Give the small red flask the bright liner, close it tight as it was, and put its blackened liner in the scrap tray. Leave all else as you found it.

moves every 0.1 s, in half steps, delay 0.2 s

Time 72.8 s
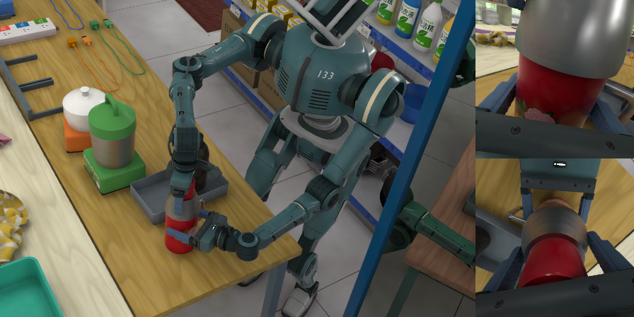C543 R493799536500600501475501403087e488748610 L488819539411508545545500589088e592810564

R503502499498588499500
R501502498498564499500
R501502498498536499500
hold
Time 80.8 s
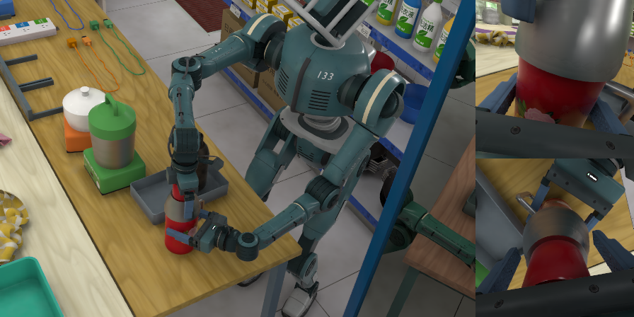C543 R493801536500600500540500408102e488749611 L488819538411508545545500589088e592810564

R500500500499388502500
R500500500499388502500
R500500500502388501500e504498498
R500500500502386501500
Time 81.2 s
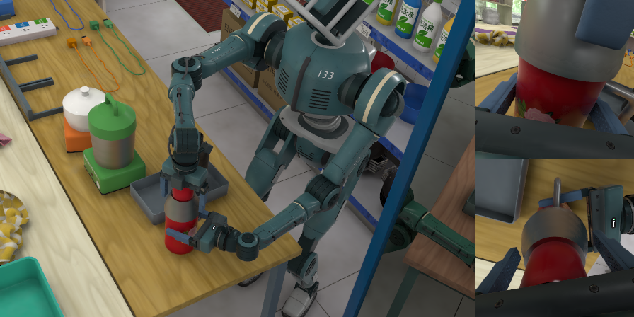C543 R493801536500600499595500468102e488749611 L488819538411508545545500589088e592810564

R500500500500386500500
R500500500499388502500e498494503
R500500500499388502500
R500498500500388500500
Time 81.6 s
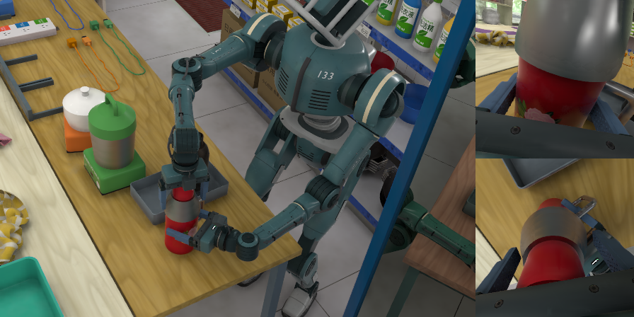C543 R493801536501600500592499540102e488750611 L488819538411508545545500589088e592810564

R498500499502388501500
R500502500501386503500
R500500500500386500500e499496502
R499500502500386500500
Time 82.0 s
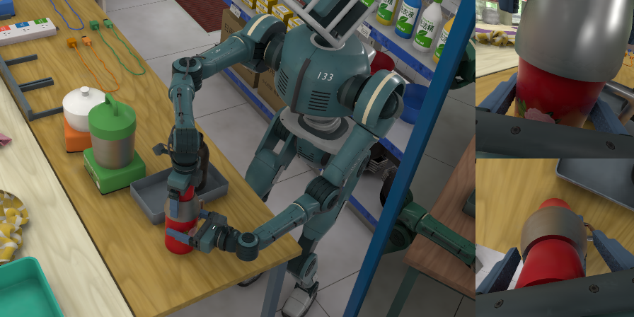C543 R493801536500600500523500597102e488749611 L488819538411508545545500589088e592811564

R500500500500388500500
R501502498500388500500
R500498500499390502500e499496497
R500500500499410502500
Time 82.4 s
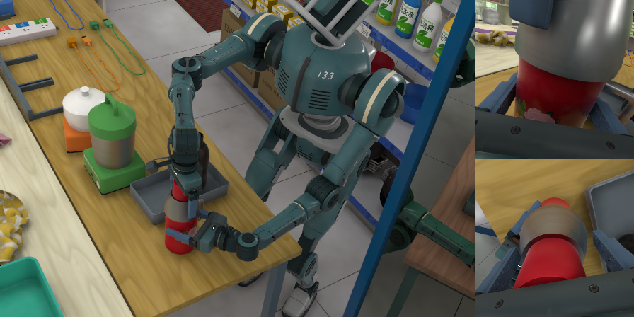C543 R493801536501600500443500582102e488749611 L488819538411508545545500589088e592810564

R500498500500436500500
R500500500500466500500
R500500500500488500500
hold
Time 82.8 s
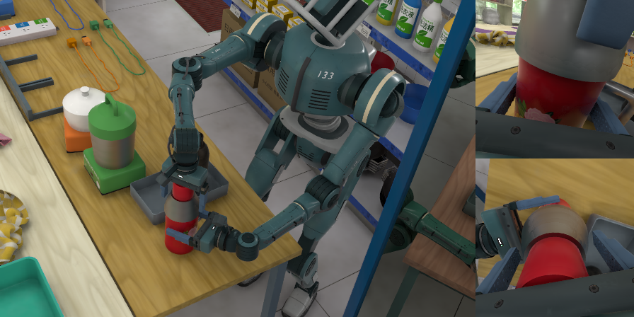C543 R493800536501600500407500537102e488749611 L488819538411508545545500589088e592810564

R500500500500500500500
R500500500500504500473
R500500500500522500500
R500500500500544500500
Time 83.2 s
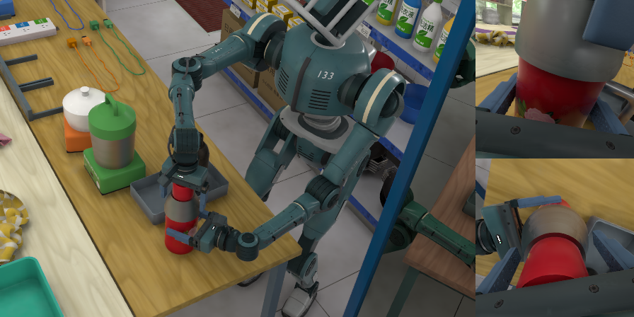C543 R493801536500600500406500535102e488749611 L488819538411508545545500589088e592810564

R500500500500572500500
R500500500500594500500e501498498
R500500500500602500500
R500500500500604500500e500494504
